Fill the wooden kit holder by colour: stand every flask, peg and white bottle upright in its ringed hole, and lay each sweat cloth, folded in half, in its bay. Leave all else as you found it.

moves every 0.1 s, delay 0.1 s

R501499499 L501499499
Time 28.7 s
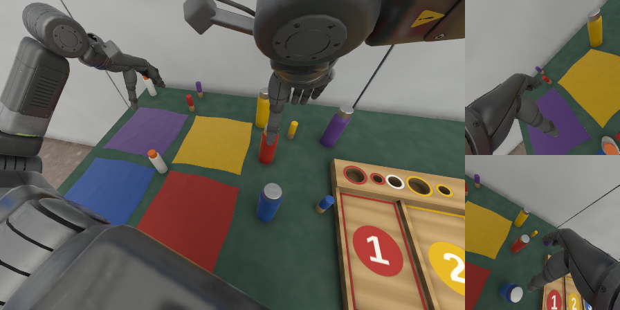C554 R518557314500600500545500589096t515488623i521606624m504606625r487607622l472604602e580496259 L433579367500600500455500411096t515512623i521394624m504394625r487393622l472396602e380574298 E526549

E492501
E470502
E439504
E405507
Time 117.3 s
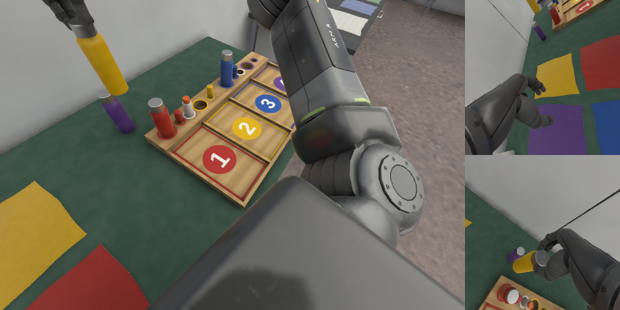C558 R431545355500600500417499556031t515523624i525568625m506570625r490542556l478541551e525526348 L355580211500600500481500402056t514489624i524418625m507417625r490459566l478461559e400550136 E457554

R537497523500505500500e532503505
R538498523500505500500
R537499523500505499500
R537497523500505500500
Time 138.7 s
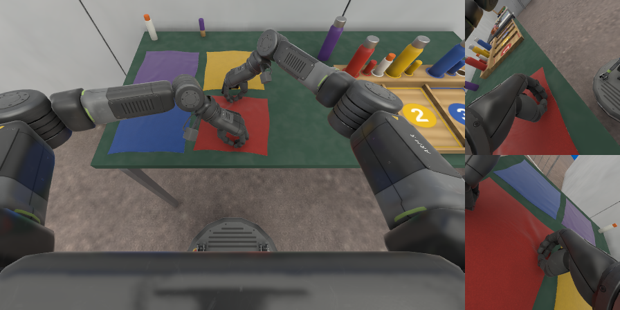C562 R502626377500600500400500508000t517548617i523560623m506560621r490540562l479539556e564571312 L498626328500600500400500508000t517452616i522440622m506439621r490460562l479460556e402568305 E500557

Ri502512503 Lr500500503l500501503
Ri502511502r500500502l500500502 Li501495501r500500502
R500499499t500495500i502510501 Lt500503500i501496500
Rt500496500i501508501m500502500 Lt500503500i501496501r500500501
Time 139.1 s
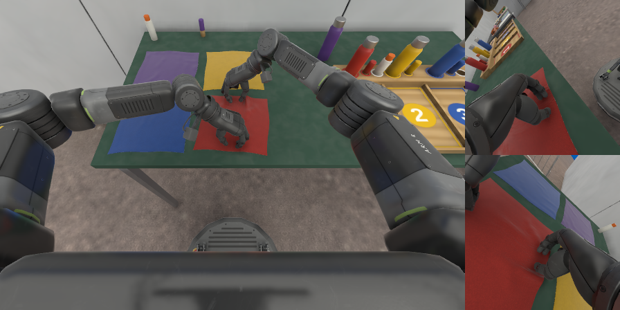C562 R502626378500600500400500508025t515528624i524567625m507568625r490541565l479539559e564571312 L498626328500600500400500508025t515473624i523434625m507432625r490460565l479461559e402568305 E500557

L500499499i500496501
Rt500500501m499500500 Lt500503501
Rt500501500i500503500m500499500
Rt501500500i500504500m500501500 Li501496500m500499500
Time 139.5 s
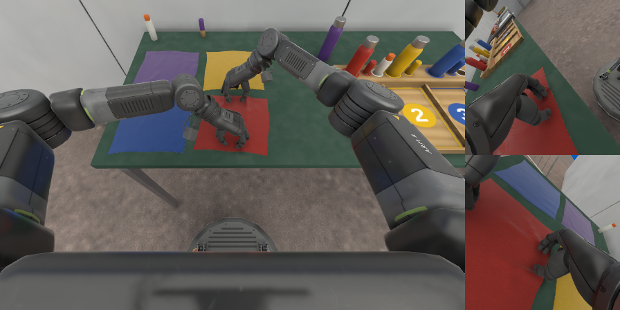C562 R502626377500600500400500508031t515524625i524571626m506569625r490540566l479539560e564571312 L497626328500600500400500508029t515475624i523432625m507432625r490460566l479461559e402568305 E500557

Rt500493500i500509500m500507500 Lt500507500i501490500m500493500
R500500499t500487499i500515499m500512500 Lt500514500i500483500m500488500
Rt500485499i500515499 L500500499t500516499i500484499
Rt500487499i500511499m500507500 Lt500514499i499488499
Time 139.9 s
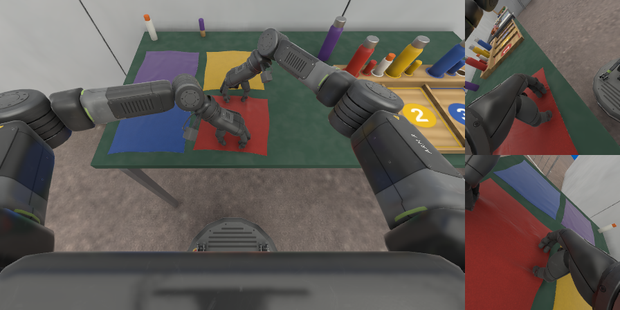C562 R502626377500600500400500508047t515517624i524582625m506576625r490540566l479539560e564571312 L498626328500600500400500508045t515482625i524420626m507423625r490460566l479461559e402568305 E500557

Rt500494500i500502500m500505501
Rt500502501i500494501 Lt500501500i500502500
Rt501511500i499495500m500498500r500500499l500500499 Lt500495501i500503501m499501500
Rt501520498i499492500m500493499r500500497l500500498 Lt501484500i500508501m499505499r500500498l500499499
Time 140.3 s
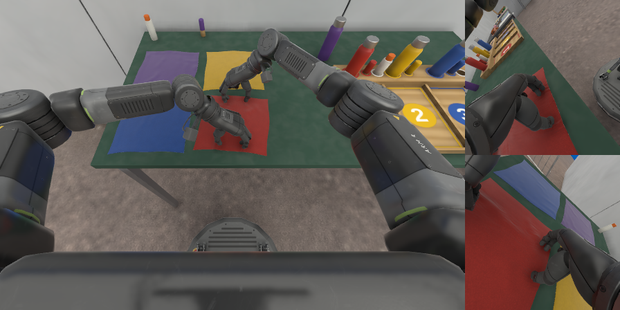C562 R502626377500600500400500508057t515510624i524585625m506579625r490540566l479539560e564571312 L497626328500600500400500508060t515492624i524413625m507421625r490460566l479461559e402568305 E500557

Rt502528495i499489499m500488497l501500497 Lt502475497i499511500m499510498r500500497l500500497
Rt501521496i499490499m500489498r500500497 Lt502471495i499514499m500512497
Rt500509499r500500497l501501497 Lt501481496i499512499m500510498r500500497l501500497
Rt499498502i500496500m500497501r500500497 Lt499515502i501499500m501492502r500500502l500500502
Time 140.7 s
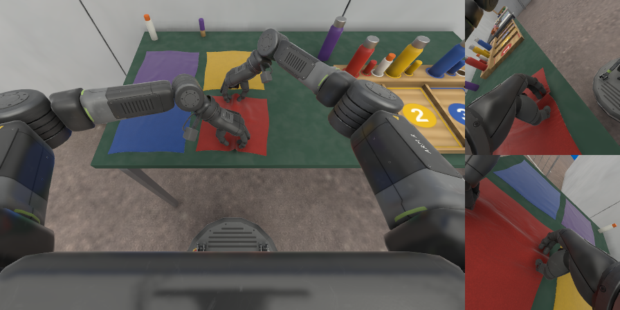C562 R502626377500600500400500508020t516536620i523574624m506568623r490540563l479539557e564571312 L498626328500600500400500508022t516466621i523425625m506432623r490460563l479461557e402568305 E500557

Rt499494503i501499501r500500497l500500498 Lt498523504i501492501m500487503r500500502
Rt499494502m500499502r500500497l500500498 Li502490500
Rr500501498l500501498 Li501491501r500500501l500500502
Ri500499500m500499501l500501499 Lt500505500i501493500m500498500
